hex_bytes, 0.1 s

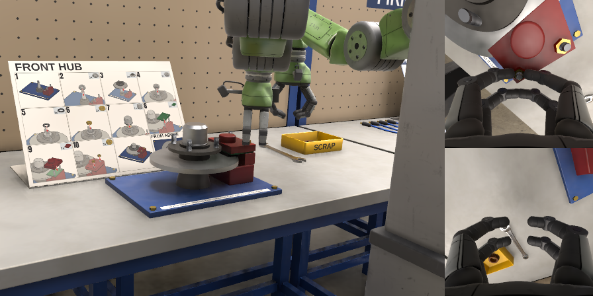R 187 226 1287, 1 100 0, -100 1 -5, 26, tips 19 -21 131, 18 21 130, -18 21 130, -18 -21 130. L 86 263 1115, 0 100 0, 7 0 100, 11, tips 18 14 130, 18 -14 130, -18 -5 129, -18 5 129. Base. Camera 364, 1 24 97, 100 -5 0

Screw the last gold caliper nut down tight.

800800800800800800CB28008008008008008008008008008008008008007F680380380288AFFF800800800800800800800800800800800800800800800
